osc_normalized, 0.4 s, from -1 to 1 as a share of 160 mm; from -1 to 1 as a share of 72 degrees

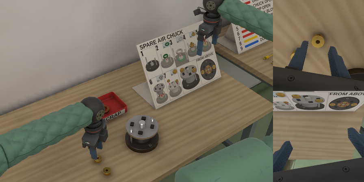R 532 -680 245, 0 0 -100, 0 -100 0, 110. L 591 -61 57, -1 0 -100, 41 -91 0, 40. Camera -40 418 986, 52 -57 -64, -75 -67 -1

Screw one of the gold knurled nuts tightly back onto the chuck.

[0.002, -0.002, -0.002, 0.000, 0.000, 0.000, -1.00, 0.000, 0.012, -0.055, 0.000, 0.001, 0.018, 0.26]
